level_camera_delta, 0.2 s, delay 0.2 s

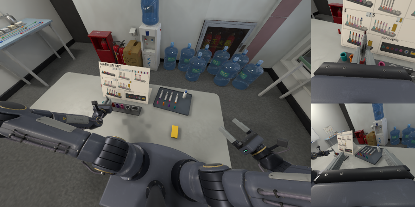R 354 472 192, -48 11 87, 86 24 45, 110. L -357 639 454, -1 34 94, 100 0 1, 14. Base. Head 14 56. Camera 760, 0 83 56, 100 0 0

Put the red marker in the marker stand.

R500500500500500500500 L500510512500500500486 B500500500 E499500
